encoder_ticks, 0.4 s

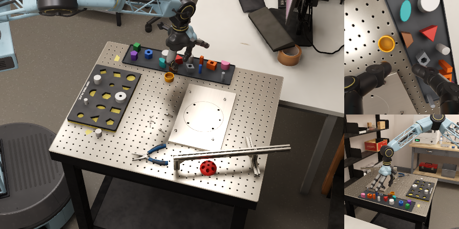R joints 52 56 54 91 -49 58 -16, 766 -218 972, 3 3 -100, 85 53 5, 34, tips 0 -30 176, 30 122 159, 0 28 178, -30 124 157. Torso joints 557. Base. Camera 283 -1594 2383, 20 61 -76, 95 -30 1
2638,2687,2662,3083,1488,2705,1869,34,0,-30,176,30,122,159,0,28,178,-30,124,157,557,0,0,2048

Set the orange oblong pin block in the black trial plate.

2523,2786,2663,2847,1479,2812,1716,34,0,-30,176,30,126,156,0,28,178,-30,123,158,558,0,0,2048
